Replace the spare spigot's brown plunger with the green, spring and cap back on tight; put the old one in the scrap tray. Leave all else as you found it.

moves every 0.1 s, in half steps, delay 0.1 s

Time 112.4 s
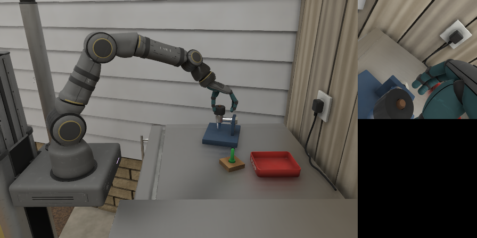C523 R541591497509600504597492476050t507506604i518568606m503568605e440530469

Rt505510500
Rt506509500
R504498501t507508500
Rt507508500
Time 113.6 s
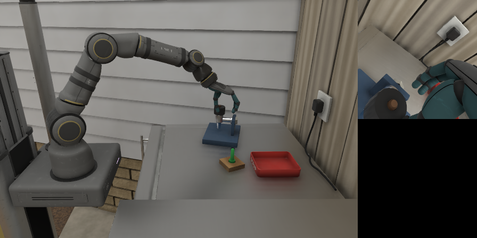C523 R542591495509600503596492473044t510511604i518568606m503568605e441530469

R522498502502514500500t512506499
R522500504502516500500
R521500510502518498500t511502500
R518500513502518498500t511499500
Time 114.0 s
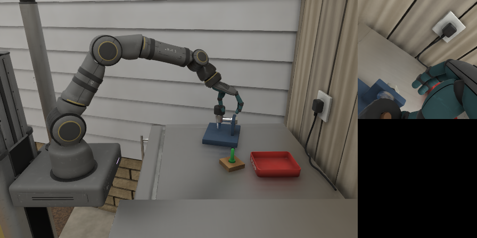C523 R545591494509600503594493467039t512517604i518568606m503568605e444532470

R513498517502518500500t508495500
R509500516502518500500t505492501
R505500517502518500500t502490501
R501502518502518500500t500489501
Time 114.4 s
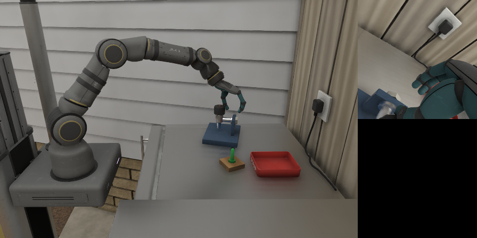C523 R548591496509600503590493457037t520519604i518568606m503568605e447535473

R498502520502518500500t498488501
R492502519502518500500t497488500
R489502518502518500500t496487500
R491502525502518500500t494487500
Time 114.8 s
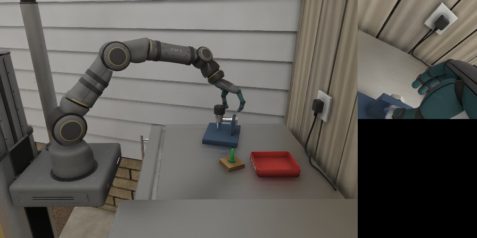C523 R548591498509599504586494449040t520515605i518568606m503568605e448537476

R498502534502518502500t493487500
R494504531499516504500t491489499
R483504525499516506500t492495499
R468506510499514508500t498505500
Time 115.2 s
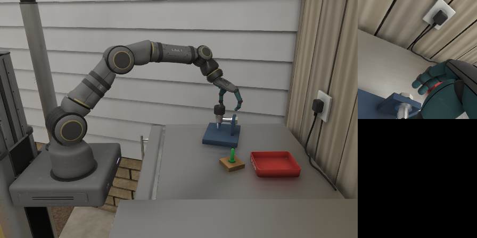C523 R547591503509600504580495441052t514503604i518568606m503568605e450541480

R459506501498514510500t501508501
R455504490496512511500
R457504480496510511500t501504500
R469502478496508509500
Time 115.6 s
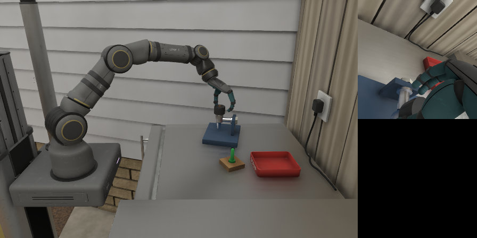C523 R541592504504600502575498434047t512509605i518568606m503568605e449541481

R483502485
R493500493
hold
hold
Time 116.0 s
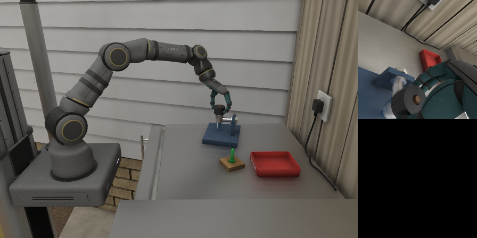C523 R537593501500600500573500432045t513511605i518568606m503568605e447539480

hold
R500500498500496500500t500504500i500496500m500496500
R500500498502492500500t500505500i500495500m500495500
R500500498502486500500i500495500m500495500
R500498498502476500500t500501500i500499500m500500499
R500498498500444500500t501514498i499491499m500496499
